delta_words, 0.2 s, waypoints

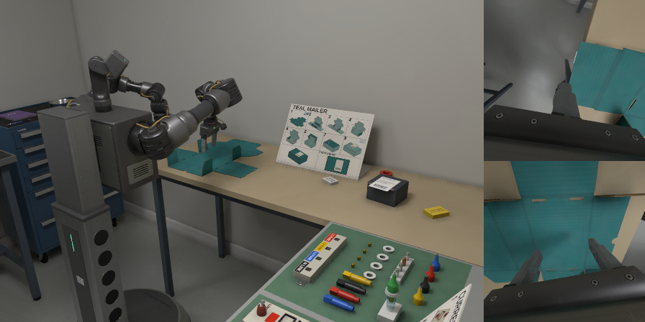R -183 666 1901, -11 99 8, -44 2 -90, 84. L -444 710 2097, 0 100 -1, 80 -1 -60, 0. Base. Camera 1607, -1 37 93, 100 3 0

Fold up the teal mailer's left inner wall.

R left 6 down 38 away 13 tipnear 1 cw 9 tipleft 1 L left 1 down 20 away 11 tipaway 0 open 1 B500500500
